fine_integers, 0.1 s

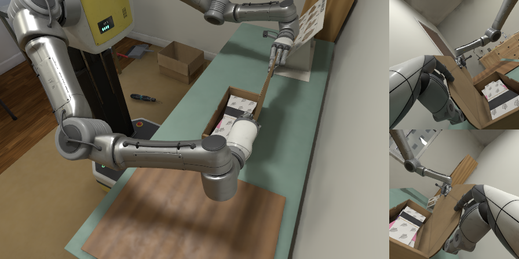R 708 -164 986, 6 69 -72, 2 72 69, 48, tips 11 6 134, 17 95 136, 7 47 80, -11 44 71. L 700 161 989, 6 -68 -73, -3 73 -68, 48, tips 11 -6 134, 17 -95 136, 7 -47 80, -11 -43 71. Base. Camera 771 -633 1525, -29 58 -76, 90 44 0
70757,-16423,98617,659,28758,11490,4834,1139,649,13366,1662,9536,13558,652,4669,7964,-1065,4353,7087,69956,16148,98905,-760,28862,-11325,4844,1133,-633,13401,1659,-9517,13564,698,-4678,7984,-1065,-4341,7125,0,0,0

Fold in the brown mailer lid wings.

70330,-16286,98553,2322,28380,12139,4897,1120,632,13366,1646,9638,13555,727,4668,8016,-1066,4279,7128,69443,15972,98772,-2615,28406,-11929,4994,1136,-549,13402,1611,-9623,13550,699,-4679,7994,-1063,-4341,7134,16,-14,-2
